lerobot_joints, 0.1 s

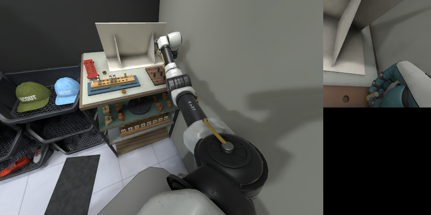R joints 72 39 38 2 -70 22, 592 -681 54, 3 -4 -100, 61 -79 5, 4, tips 15 37 124, 24 56 126, 6 56 125, -10 40 65, -21 39 58. Torso joints 244. Base. Head -46 45. Camera 110 -64 456, 40 -51 -76, -71 -70 9
{"j1.pos": 72.3, "j2.pos": 38.5, "j3.pos": 38.3, "j4.pos": 1.6, "j5.pos": -69.9, "j6.pos": 21.5, "grip.pos": 5, "thumb_x.pos": 15.0, "thumb_y.pos": 36.9, "thumb_z.pos": 124.2, "index_x.pos": 23.7, "index_y.pos": 56.2, "index_z.pos": 125.6, "middle_x.pos": 6.4, "middle_y.pos": 56.3, "middle_z.pos": 125.3, "ring_x.pos": -9.6, "ring_y.pos": 40.2, "ring_z.pos": 65.3, "little_x.pos": -21.3, "little_y.pos": 38.9, "little_z.pos": 58.3, "t1.pos": 243.9, "forward.pos": 0.0, "left.pos": 0.0, "turn_left.pos": 0.0, "pan.pos": -45.8, "tilt.pos": 44.6}

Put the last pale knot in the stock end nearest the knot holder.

{"j1.pos": 73.0, "j2.pos": 38.4, "j3.pos": 37.9, "j4.pos": 1.3, "j5.pos": -70.0, "j6.pos": 21.3, "grip.pos": 0, "thumb_x.pos": 16.0, "thumb_y.pos": 45.0, "thumb_z.pos": 122.2, "index_x.pos": 22.7, "index_y.pos": 51.2, "index_z.pos": 124.6, "middle_x.pos": 6.4, "middle_y.pos": 52.3, "middle_z.pos": 124.3, "ring_x.pos": -9.6, "ring_y.pos": 40.2, "ring_z.pos": 62.3, "little_x.pos": -20.3, "little_y.pos": 38.9, "little_z.pos": 56.4, "t1.pos": 243.9, "forward.pos": 0.2, "left.pos": 0.0, "turn_left.pos": 0.0, "pan.pos": -45.8, "tilt.pos": 44.7}
